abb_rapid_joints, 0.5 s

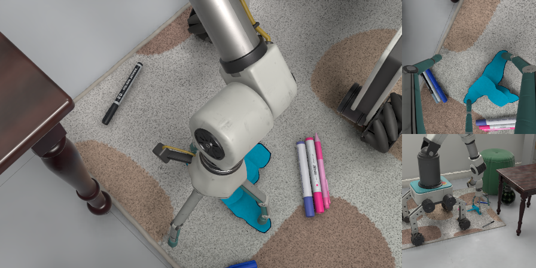R joints 53 5 -96 52 18 -47 -90, 499 18 25, 15 -1 -99, -98 11 -15, 167, tips 0 -83 200, 81 48 196, -80 46 197. Torso joints 32. Base. Camera 662 149 916, -27 -23 -93, -60 80 -2
MoveAbsJ [52.5,5.1,-95.5,51.5,17.7,-47.5,-90.4], vmax, fine, tool0;
g_MoveTo 166.5;
Set_thumb [0.0,-82.7,199.7];
Set_index [81.1,48.2,196.2];
Set_middle [-79.7,45.9,196.9];
Set_torso [31.7];
Set_base [0.0,0.0,0.0];

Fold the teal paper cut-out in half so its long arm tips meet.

MoveAbsJ [52.4,4.9,-95.6,51.1,17.4,-47.4,-90.2], vmax, fine, tool0;
g_MoveTo 140.9;
Set_thumb [0.0,-82.9,199.7];
Set_index [67.0,38.2,200.2];
Set_middle [-65.6,37.8,201.3];
Set_base [0.2,-0.2,0.0];
